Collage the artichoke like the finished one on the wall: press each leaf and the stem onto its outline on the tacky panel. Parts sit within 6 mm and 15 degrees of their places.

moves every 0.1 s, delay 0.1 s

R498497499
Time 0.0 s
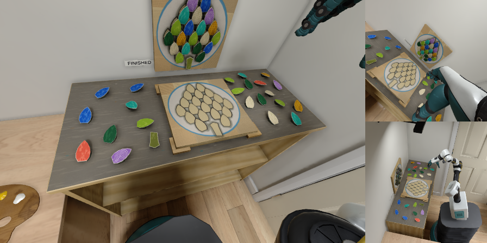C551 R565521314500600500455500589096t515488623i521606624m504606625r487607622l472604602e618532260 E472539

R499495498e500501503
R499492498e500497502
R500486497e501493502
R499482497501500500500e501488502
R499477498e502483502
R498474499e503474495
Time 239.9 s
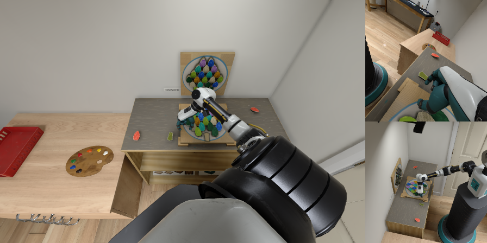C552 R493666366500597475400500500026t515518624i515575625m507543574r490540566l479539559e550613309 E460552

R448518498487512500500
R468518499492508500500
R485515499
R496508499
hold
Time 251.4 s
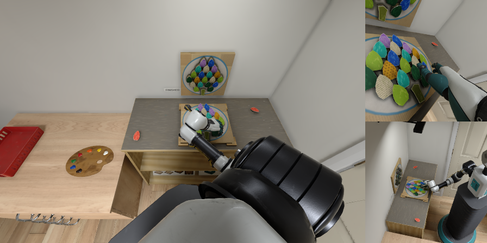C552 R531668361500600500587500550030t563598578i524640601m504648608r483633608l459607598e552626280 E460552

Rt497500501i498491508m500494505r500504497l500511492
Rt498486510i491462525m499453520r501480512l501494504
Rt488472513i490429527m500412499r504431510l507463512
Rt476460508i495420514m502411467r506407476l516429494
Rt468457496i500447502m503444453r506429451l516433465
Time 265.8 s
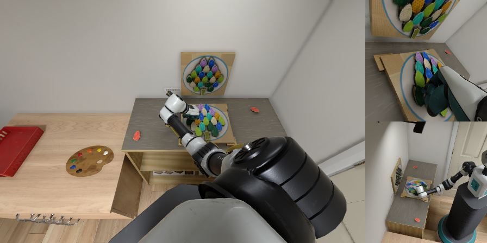C552 R511670392500600500587500550000t521544580i517547624m506543575r490540566l478538560e520620304 E460552

R509512513i500502501
R501511501i500502501
R499504498
hold
Ri499502501
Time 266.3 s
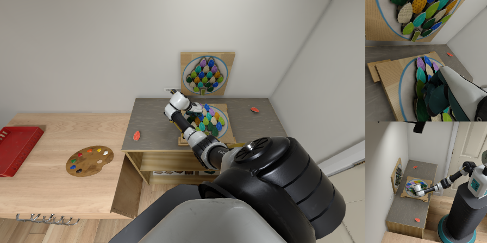C552 R513673396500600500587500550000t521544580i518547624m506543575r490540566l478538560e519619307 E460552

hold
R500498498i499503501
R501490498
R513486498
R534489497
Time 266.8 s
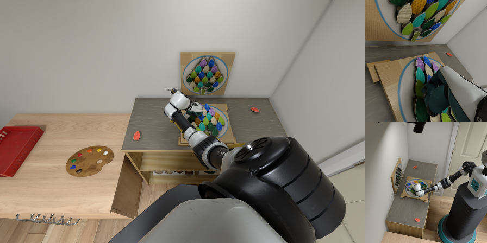C552 R515671395500600500587500550000t521544580i517549625m506543575r490540566l478538560e521619306 E460552

R541499496i500499500
R528510496
R509512498
R500508498
Ri500501500
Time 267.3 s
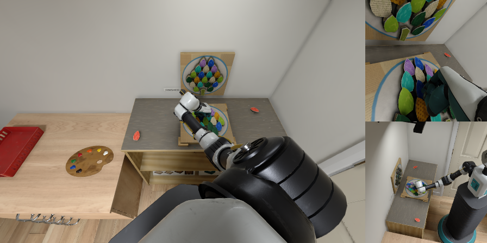C552 R525673395500600500587500550000t521544580i517547624m506543575r490540566l478538560e530620305 E460552

hold
hold
R500495499i500503501
R504488499
R523487500i500500501
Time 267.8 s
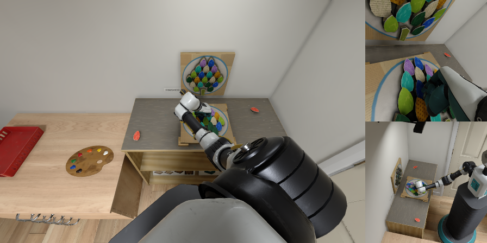C552 R526672394500600500587500550000t521544580i517550625m506543575r490540566l478538560e531620305 E460552

R540493500
R536504499
R518512499
R503511498
hold
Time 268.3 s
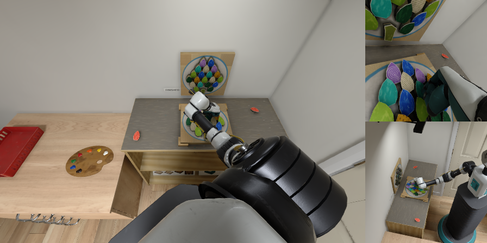C552 R538673395500600500587500550000t521544580i518546624m506543575r490540566l478538560e540619305 E460552

hold
hold
Ri499502501
R499498499i499503501
R500490499
R514487499
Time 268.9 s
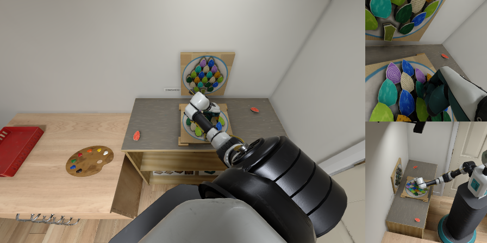C552 R538673395500600500587500550000t521544580i517548624m506543575r490540566l478538560e541619305 E460552

R535488501
R540499500i500499500
R527510500
R509513499
R500508499
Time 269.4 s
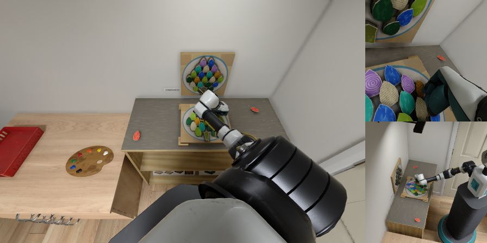C552 R550673395500600500587500550000t521544580i517548625m506543575r490540566l478538560e551616304 E460552

Ri500501500
hold
R498503499
R498501499i500503501
R497494500
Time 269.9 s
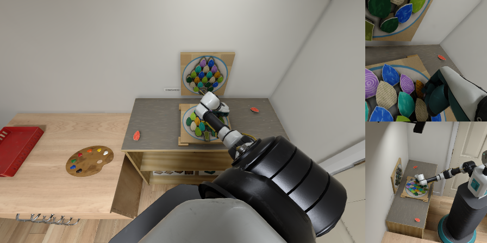C552 R551673396500600500587499550000t521544580i517547624m506543575r490540566l478538560e551616305 E460552

R494487503i499504501
R484487517i500499500
R475493528
R477505524
R488513511
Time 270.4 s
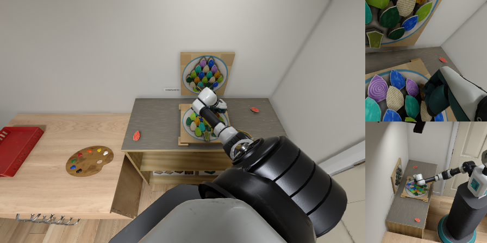C552 R545670402500600500587500550000t521544580i517549625m506543575r490540566l478538560e540614311 E460552

R498512501
hold
hold
Ri499502501
R499503498
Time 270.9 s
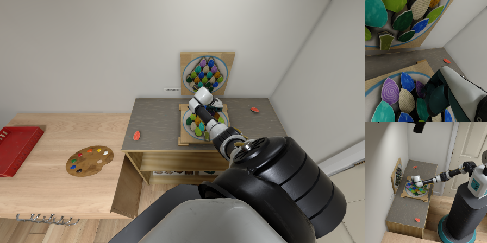C552 R544673405500600500587500550000t521544580i518546624m506543575r490540566l478538560e538614313 E460552

R498498498i499503501
R497490498
R485486499i499503501
R466488501i500501500
R459499500i500499500
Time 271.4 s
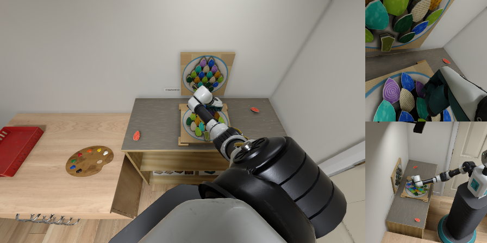C552 R540671404500600500587500550000t521544580i517549625m506543575r490540566l478538560e534614312 E460552

R471510500
R490513499
R499508499
hold
Ri500501500
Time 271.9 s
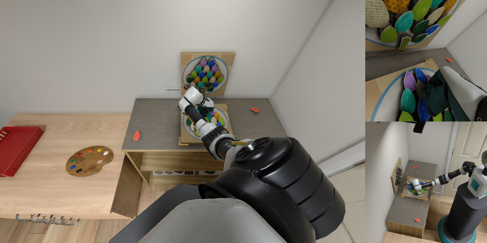C552 R531673405500600500587499550000t521544580i517546624m506543575r490540566l478538560e528614314 E460552

hold
R499501498i500502501
R497494498i499504501
R493488498i499503501
R476487498i500501500
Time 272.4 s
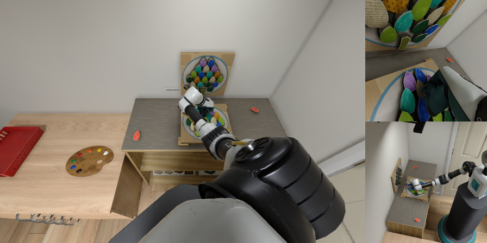C552 R530672405500600500587500550000t521544580i517548624m506543575r490540566l478538560e528614313 E460552

R461493498
R464504497i500502501
R482512498i500502501
R496511498
hold
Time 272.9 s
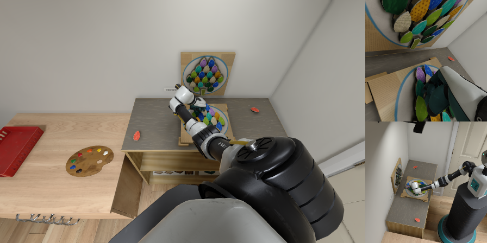C552 R519673404501600500587500550000t521544580i518546624m506543575r490540566l478538560e519613314 E460552

hold
R501494500i499502501
R503487503
R512486515
R520491527
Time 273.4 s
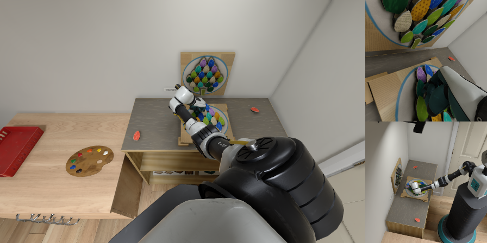C552 R520671405500600500587500550000t521544580i517547624m506543575r490540566l478538560e519611316 E460552

R520501526i500501500
R511511515
R503513503
R500506499i500502501
Ri499505502
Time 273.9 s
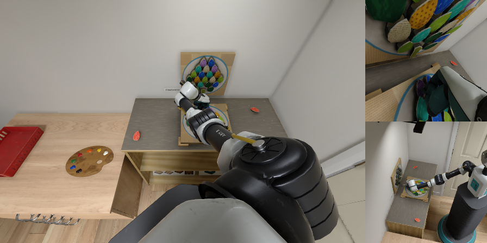C552 R526674414500600500587500550000t521543580i518544623m506543575r490540566l478538560e514601325 E460552

hold
Ri499504501
R500501498
R501493498
R506486498
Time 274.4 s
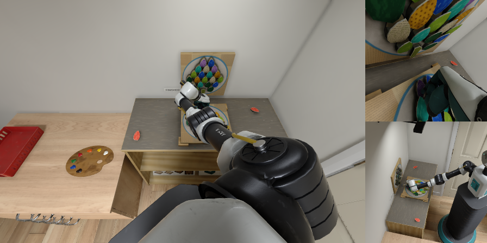C552 R526673415500600500587500550000t521544580i518545624m506543575r490540566l478538560e515602325 E460552

R523486498
R536494498i500502501
R531506497
R515512498
R502510498
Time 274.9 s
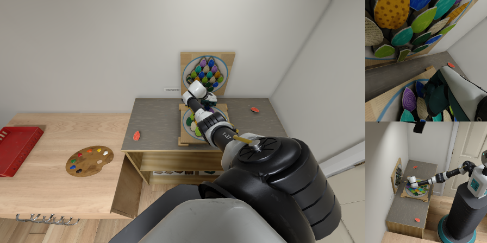C552 R537673414500600500587500550000t521544580i518547624m506543575r490540566l478538560e523605323 E460552

hold
Ri499503501
R498503498
Ri499503501
R498500498
R498494498i499504501
